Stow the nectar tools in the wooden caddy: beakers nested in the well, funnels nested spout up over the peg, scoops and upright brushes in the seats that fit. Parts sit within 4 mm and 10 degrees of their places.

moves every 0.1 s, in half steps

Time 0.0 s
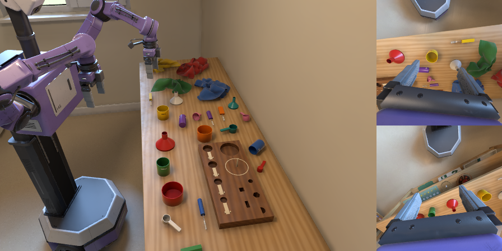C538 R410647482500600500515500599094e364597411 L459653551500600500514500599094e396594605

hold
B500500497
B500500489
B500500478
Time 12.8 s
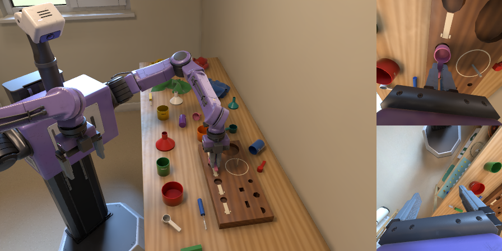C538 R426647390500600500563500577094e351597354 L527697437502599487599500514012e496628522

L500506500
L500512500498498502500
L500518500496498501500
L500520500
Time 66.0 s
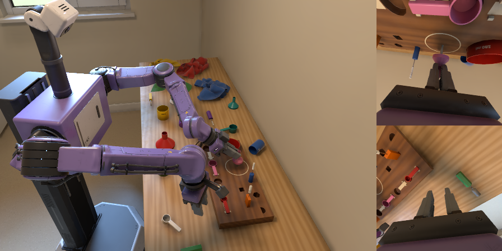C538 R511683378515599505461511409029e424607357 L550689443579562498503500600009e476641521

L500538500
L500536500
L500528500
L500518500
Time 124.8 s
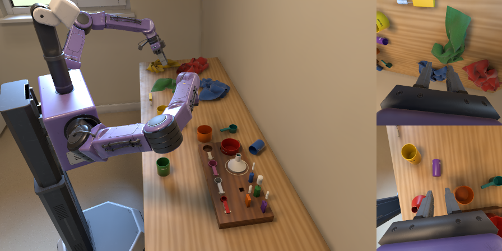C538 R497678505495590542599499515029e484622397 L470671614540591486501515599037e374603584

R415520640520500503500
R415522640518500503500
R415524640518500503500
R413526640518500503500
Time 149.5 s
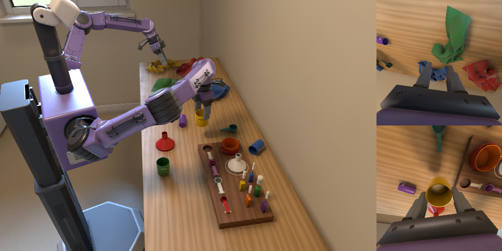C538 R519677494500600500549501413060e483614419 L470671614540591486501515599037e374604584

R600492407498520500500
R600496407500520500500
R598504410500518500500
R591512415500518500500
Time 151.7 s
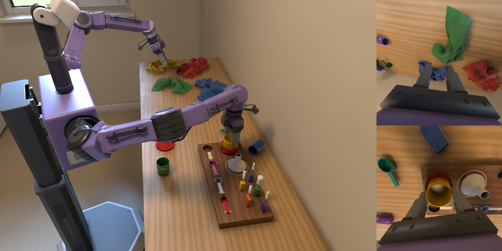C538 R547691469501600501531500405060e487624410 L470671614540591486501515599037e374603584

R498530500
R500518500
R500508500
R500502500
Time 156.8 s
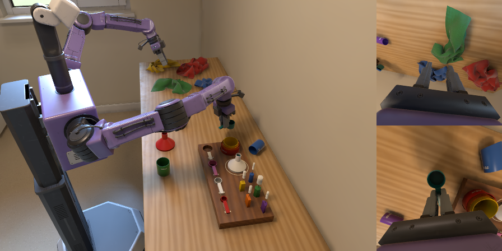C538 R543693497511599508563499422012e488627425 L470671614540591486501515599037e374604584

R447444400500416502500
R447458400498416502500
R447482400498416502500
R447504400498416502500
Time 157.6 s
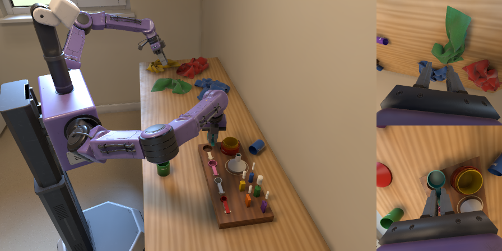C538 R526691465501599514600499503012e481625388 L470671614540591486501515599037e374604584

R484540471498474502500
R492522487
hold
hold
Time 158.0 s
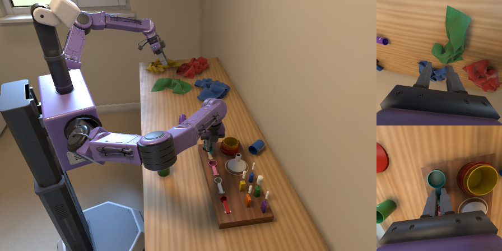C538 R524696462498599513599500515012e481627385 L470671614540591486501515599037e374603584

hold
R500506500
R500514500
R498520500
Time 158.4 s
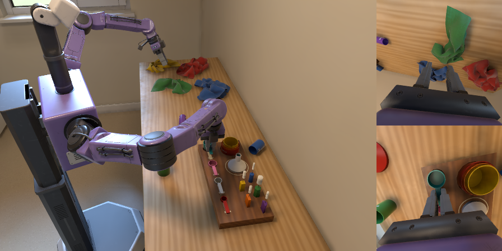C538 R524697461498599512599500515012e481627385 L470671614540591486501515599037e374603584

R498520500
R500526500
R500530500
R500528500
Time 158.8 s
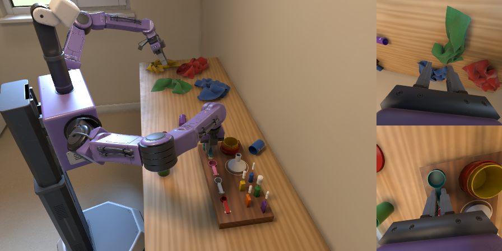C538 R524701461498599512599500515012e481628385 L470671614540591486501515599037e374603584

R500520500
hold
hold
hold
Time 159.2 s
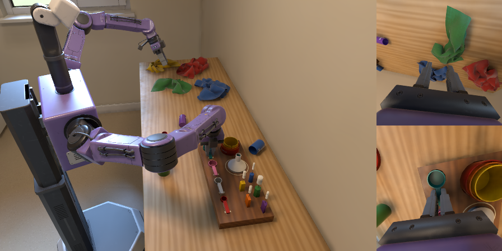C538 R524703462499599513599499515012e482629385 L470671614540591486501515599037e374603584

hold
R500502500500500500514
hold
hold
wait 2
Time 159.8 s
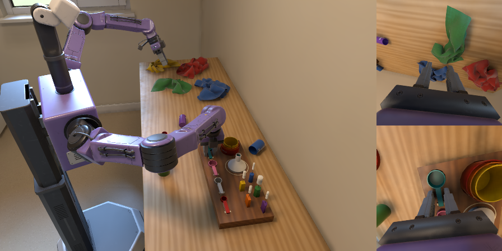C538 R524703462499599513599499515026e482629385 L470671614540591486501515599037e374603584

hold
R498466498
R492434497498504502540
R464412484487518504540
R428416472472534508537
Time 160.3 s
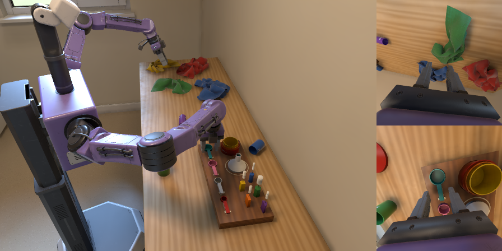C538 R523695461498599511599500512062e480626384 L470671614540591486501515599037e374603584

R394442456460552512500
R373466449451562516500
R361488443446568518500
R357496443445568517500
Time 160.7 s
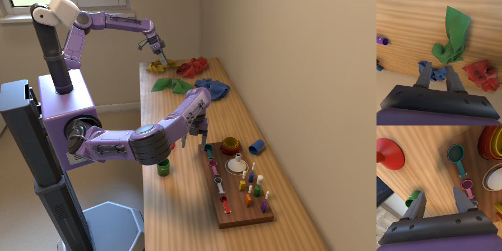C538 R503687453491599488598507479068e476619383 L470671614540591486501515599037e374604584

R357500444446568518500
R364502450449564516500
R383504457457554515500
R410504467466542513500
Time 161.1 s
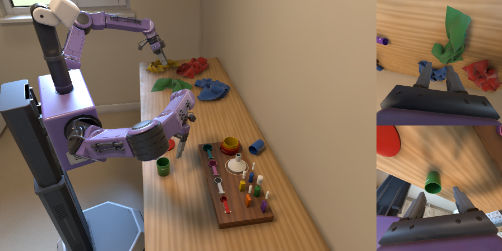C538 R481688445474591467582503443068e476617384 L470671614540591486501515599037e374603584

R445502479478526509500
hold
R490500496496504501500
hold
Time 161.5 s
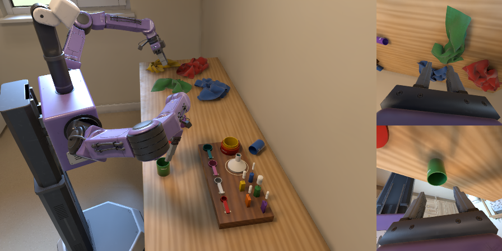C538 R474688442467587462575500434068e476617384 L470671614540591486501515599037e374603584

hold
R500518500
R500534500
R500546498
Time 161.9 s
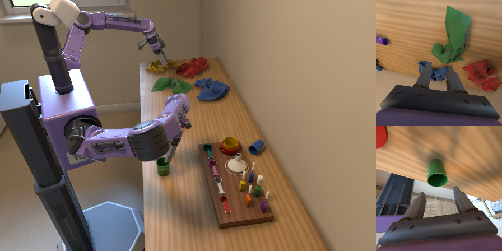C538 R474690442467586462575500434068e476618384 L470671614540591486501515599037e374603584

R500546498
R500538500
R500528500
R500518500
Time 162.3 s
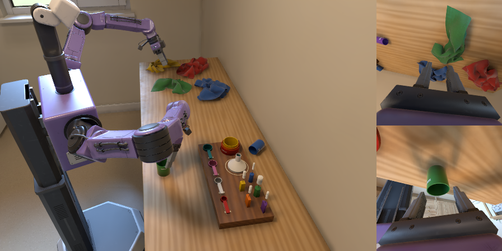C538 R474697442467586462575500434068e478620385 L470671614540591486501515599037e374603584

R500510500
hold
hold
hold
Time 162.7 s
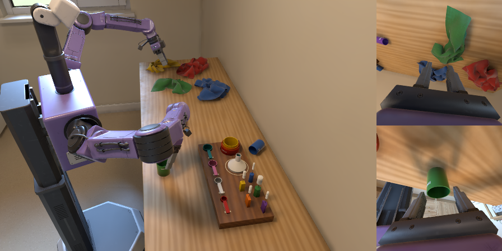C538 R474698442467586462575500434068e479621385 L470671614540591486501515599037e374603584

R500500500502500500460
R500500500502500500460
R500500500500500500460
R500500500500500500490
R500500500500500500490
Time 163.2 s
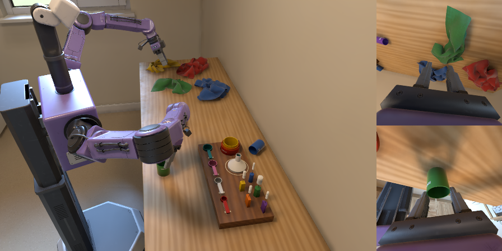C538 R474698442467587462575500434052e479621385 L470671614540591486501515599037e374603584

R500500500500500500490
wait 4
R512474504500494500500
R527450508500488500500
R560432520500472500500
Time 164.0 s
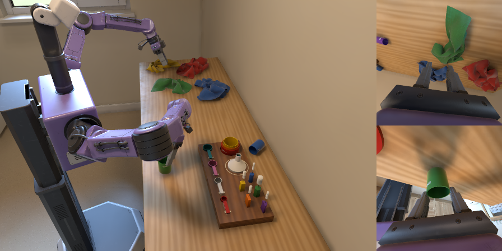C538 R476694443468587461578500437052e478619386 L470671614540591486501515599037e374603584

R589430528500458500500
R616436537500444500500
R629442541500440500500
R635448544500436498500
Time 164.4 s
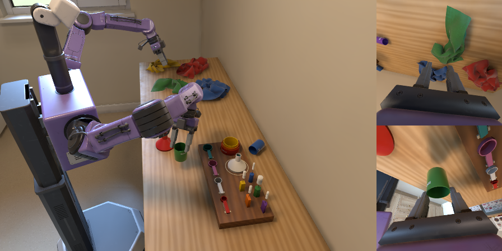C538 R495683449481586454593501464052e478610398 L470671614540591486501515599037e374603584

R635450544500436498500
R637452544500434498500
R636456546500434498500
R640462547500434498500
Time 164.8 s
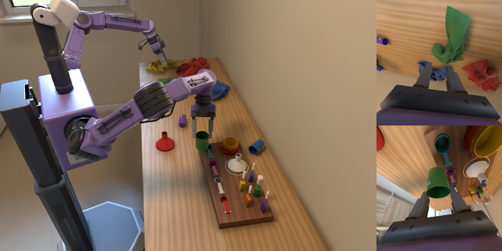C538 R518675456499587450600501500052e477605413 L470671614540591486501514599037e374603584

R640470549500434498500
R636484546500436498500
R626500545500440498500
R604516535501450496500
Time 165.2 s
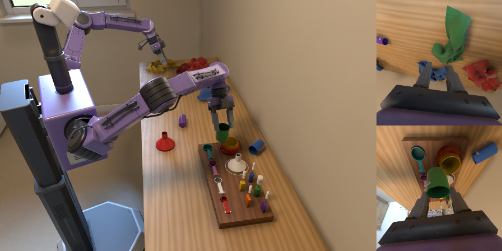C538 R540672465516587453593501536052e479608425 L470671614540591486501514599037e374603584

R577528527501462496500
R544524513
R519514505500490498500
hold
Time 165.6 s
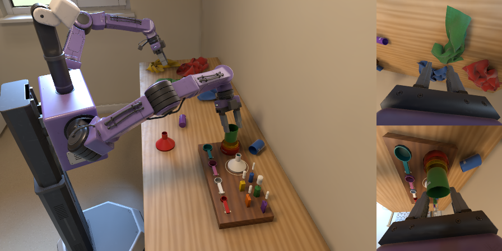C538 R548676467524587456588500547052e482612428 L470671614540591486501515599037e374603584

hold
R500508500
R502516500500498498500
R502522500
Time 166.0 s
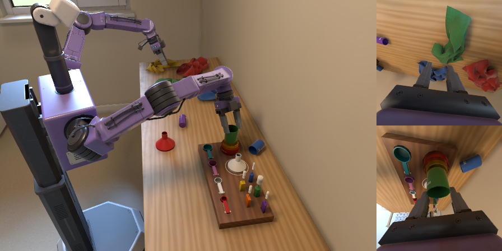C538 R548677467524586456588500548052e482613428 L470671614540591486501515599037e374603584

R500524500
R498528500
R500534500
R500540500
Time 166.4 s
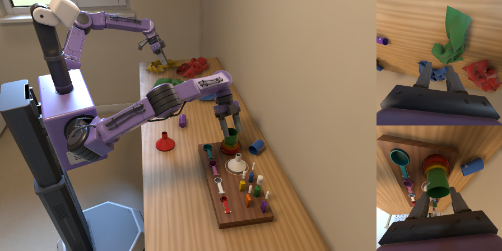C538 R548682467525586456588499548052e483615428 L470671614540591486501515599037e374603584

R500542500
R500544500
R500540500
R500530498
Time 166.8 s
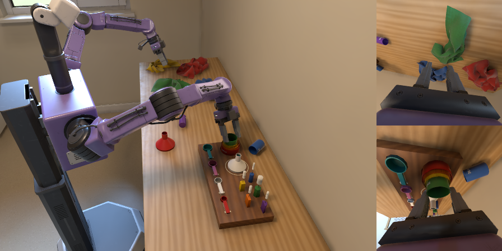C538 R548689467525586456588499548052e484618428 L470671614540591486501515599037e374603584

R500520500
hold
hold
hold
R498500500500500500515
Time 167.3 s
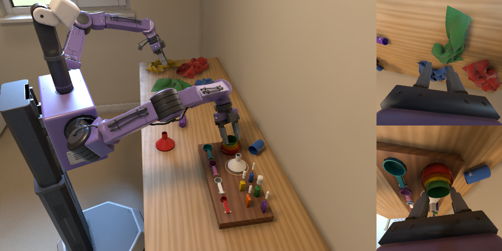C538 R548691467525586456588499548052e485619428 L470671614540591486501515599037e374603584

hold
hold
hold
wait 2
R494472501
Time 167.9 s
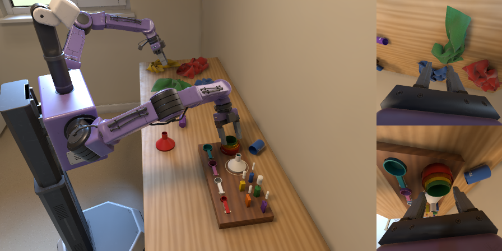C538 R548691467525586456588499548067e485619428 L470671614540591486501515599037e374603584

R481448503504502503472
R445440513509504506500
R407454522517506509500
R378476531523508510500
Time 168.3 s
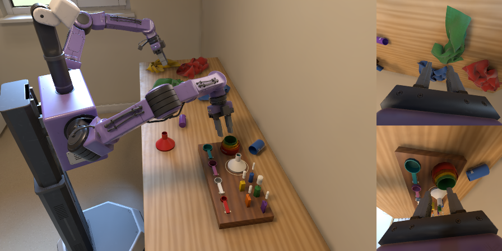C538 R538683470522590461589499546039e482613424 L470671614540591486501515599037e374604584

R367492533526510512500
R361504534526510512500
R360508536526510514500
R358512536526510514500
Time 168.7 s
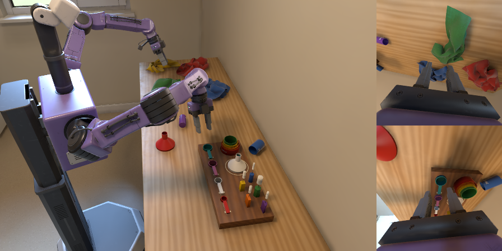C538 R515683476514596474591498541039e481610414 L470671614540591486501515599037e374604584

R358514536526510514500
R358518536526510514500
R360520536526508514500
R367524535526508512500
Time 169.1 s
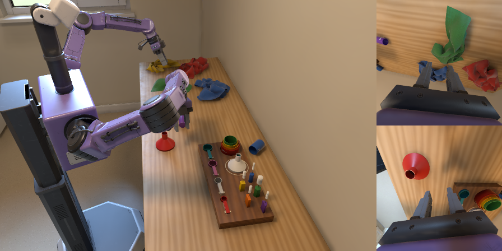C538 R492685482506599488593499536039e481612407 L470671614540591486501515599037e374604584

R377528533524508512500
R401534526520508511500
R428538519515506508500
R460530510
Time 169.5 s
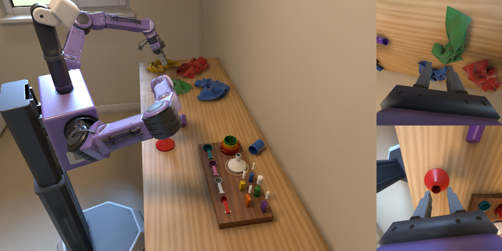C538 R476691486501600499595499532039e483616405 L470671614540591486501515599037e374604584

hold
hold
hold
R498516500
R500532500
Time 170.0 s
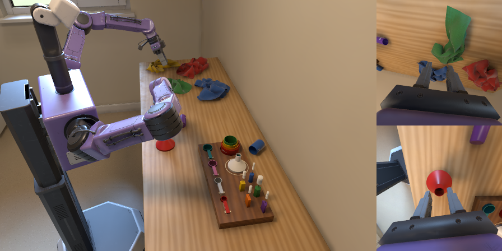C538 R475693486500600500595500532039e484617405 L470671614540591486501515599037e374603584

R500544500
R500544500
R500538500
R498530500
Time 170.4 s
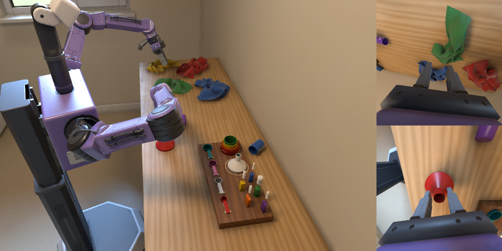C538 R475700486500600500595500532039e486620407 L470671614540591486501515599037e374603584

R500518500
R500510500
hold
hold
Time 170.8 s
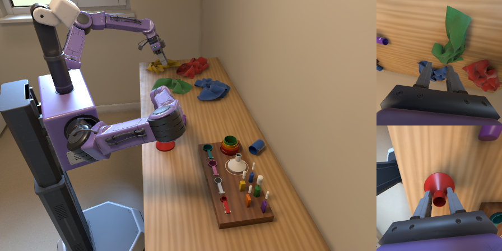C538 R475702486500600500595500532039e486621407 L470671614540591486501515599037e374603584

hold
R500500500500500500461
hold
hold
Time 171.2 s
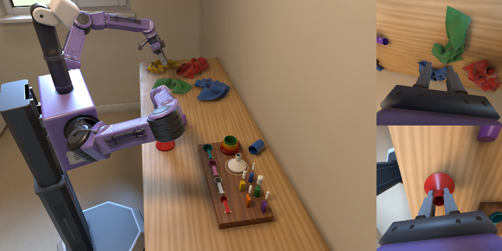C538 R475702486501600500595499532024e486621407 L470671614540591486501515599037e374603584

hold
hold
hold
R509480491498506500500
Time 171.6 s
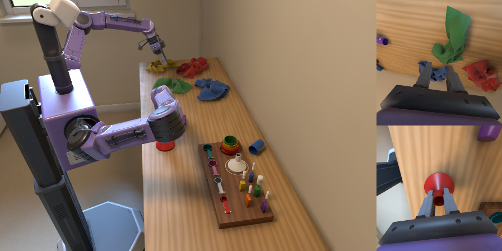C538 R475702486500600500595500532024e486621407 L470671614540591486501515599037e374603584

R525456484498516500500
R556434467500534500500
R583430453500548500500
R603434440500562500500
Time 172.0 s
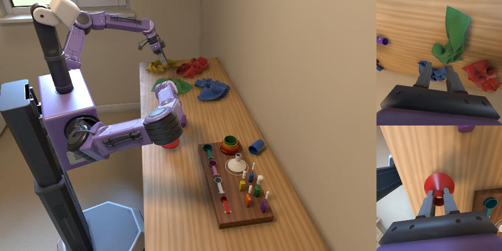C538 R482693482500600500599500517024e484619400 L470671614540591486501515599037e374604584

R612440435498568500500
R616444432498570500500
R618446432498572500500
R621448430498572500500
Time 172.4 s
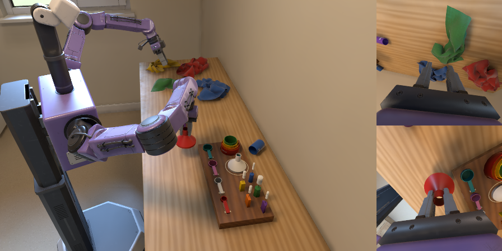C538 R501683471499600500597501478024e480618390 L470671614540591486501515599037e374604584

R621450430498574500500
R623454429498574500500
R623456431498574498500
R623460429498574498500
